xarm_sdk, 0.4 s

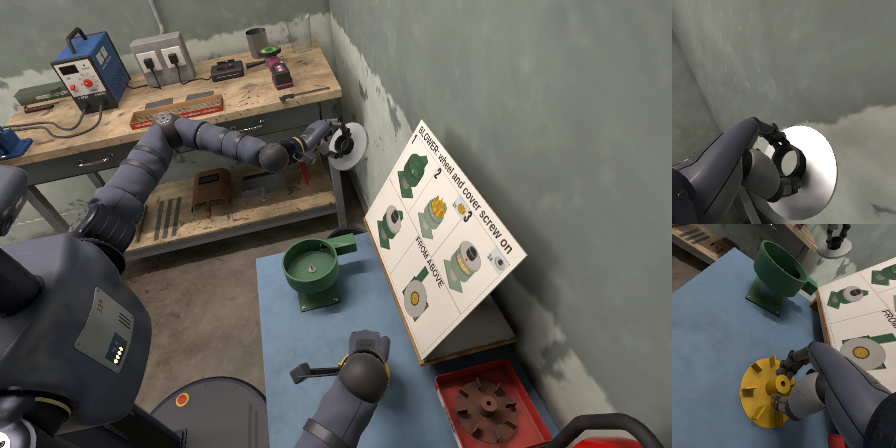R 571 -89 35, 0 0 -100, 22 98 0, 25, tips 15 26 124, 24 66 125, 6 65 125, -10 40 67, -21 39 60. L 641 481 194, 64 29 -71, -47 -59 -66, 46, tips 16 -16 124, 23 -77 125, 6 -77 125, -10 -43 56, -22 -42 51. Base. Camera 555 -423 779, 2 71 -70, 98 -15 -12
right.set_servo_cartesian([570.5, -89.5, 34.8, -179.8, -0.1, 167.5])
right.set_gripper_position(219)
right.move_thumb(14.7, 25.8, 124.4)
right.move_index(23.8, 66.2, 125.3)
right.move_middle(6.4, 64.9, 125.3)
right.move_ring(-10.0, 40.2, 66.6)
right.move_little(-21.5, 39.1, 59.8)
left.set_servo_cartesian([641.0, 480.8, 194.4, -136.9, -14.1, -51.3])
left.set_gripper_position(407)
left.move_thumb(15.6, -15.8, 124.3)
left.move_index(23.3, -76.7, 125.5)
left.move_middle(6.3, -76.9, 124.8)
left.move_ring(-9.8, -43.0, 55.6)
left.move_little(-22.1, -42.1, 51.1)
base.move(0.0, 0.0, 0.0)

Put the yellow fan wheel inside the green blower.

right.set_servo_cartesian([570.4, -89.5, 35.2, -179.8, -0.1, 167.6])
right.set_gripper_position(43)
right.move_thumb(16.3, 42.3, 120.1)
right.move_index(23.0, 57.5, 123.3)
right.move_middle(5.9, 56.1, 122.0)
right.move_ring(-10.0, 40.1, 62.9)
right.move_little(-20.5, 39.2, 56.8)
left.set_servo_cartesian([640.8, 480.7, 194.9, -136.8, -14.1, -51.3])
left.set_gripper_position(277)
left.move_thumb(16.7, -38.9, 119.4)
left.move_index(22.7, -66.1, 124.1)
left.move_middle(6.3, -65.5, 121.8)
left.move_ring(-9.9, -43.1, 55.3)
left.move_little(-21.8, -42.1, 51.2)
base.move(-0.1, 0.0, 0.0)
